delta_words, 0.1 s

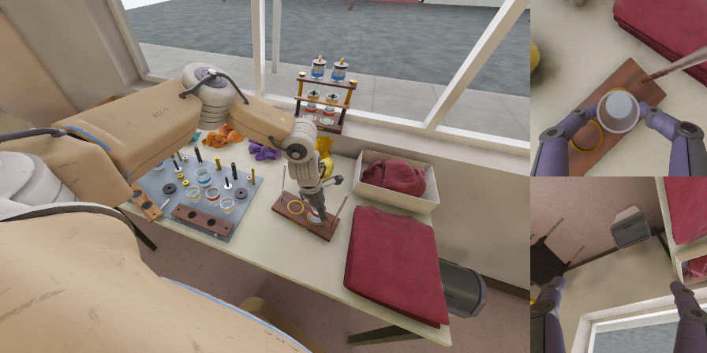R 602 257 20, 31 91 26, -63 0 77, 126, tips 0 -74 146, 0 74 147. L 169 552 352, 33 94 9, 25 0 -97, 42, tips 0 29 145, 0 -29 146. Base. Head 36 48. Camera 628, 0 74 67, 100 0 0

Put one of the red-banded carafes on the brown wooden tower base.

R right 0 L down 6 tipaway 0 close 14t500482495i500526492 B500500500 E500500
